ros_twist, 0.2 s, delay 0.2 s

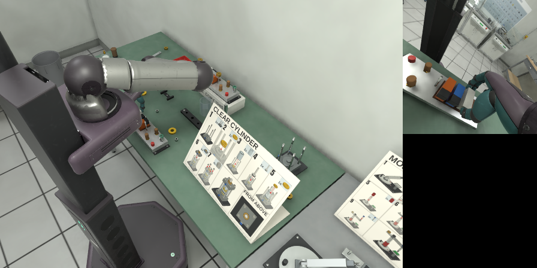R 317 188 68, -2 1 -100, -96 26 2, 45, tips 15 14 124, 24 74 125, 7 74 125, -10 43 56, -22 42 51. Base. Camera -258 -631 1009, 52 40 -75, 61 -79 0

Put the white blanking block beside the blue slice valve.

twist: {linear: {x: 0.002, y: 0.000, z: -0.014}, angular: {x: 0.00, y: 0.00, z: 0.00}}
gripper: {position: 0.030}
thumb: {thumb_x: 0.000, thumb_y: 0.000, thumb_z: 0.000}
index: {index_x: 0.000, index_y: 0.000, index_z: 0.000}
middle: {middle_x: 0.000, middle_y: 0.000, middle_z: 0.000}
ring: {ring_x: 0.000, ring_y: 0.000, ring_z: 0.000}
little: {little_x: 0.000, little_y: 0.000, little_z: 0.000}
cmd_vel: {linear: {x: 0.000, y: 0.000}, angular: {z: 0.00}}
